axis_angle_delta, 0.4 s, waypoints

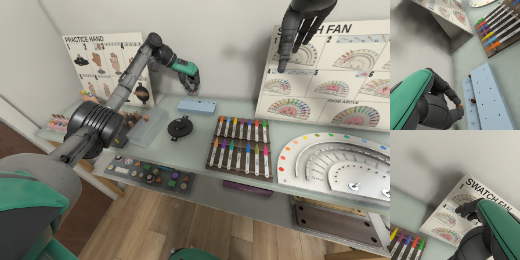R 602 4 257, 0 0 -100, 100 0 0, 96, tips 15 -12 123, 21 106 124, 4 106 125, -13 107 122, -28 104 102. L 681 305 81, 16 -3 -99, -35 93 -8, 0, tips 15 -37 124, 16 -57 126, 6 -44 70, -10 -41 62, -21 -40 56. Camera 182 37 404, 61 35 -71, 40 -91 -10

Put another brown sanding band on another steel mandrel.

right position: 0.0 0.0 0.0; rotation: -0.22 -0.35 -0.91 0.1
left position: -7.6 1.4 6.2; rotation: -0.01 -0.02 1.00 14.3; thumb: 0.0 -0.3 -0.1; index: 0.1 0.3 -0.1; middle: 0.0 0.0 0.0; ring: 0.0 0.0 0.0; little: 0.1 0.0 0.0
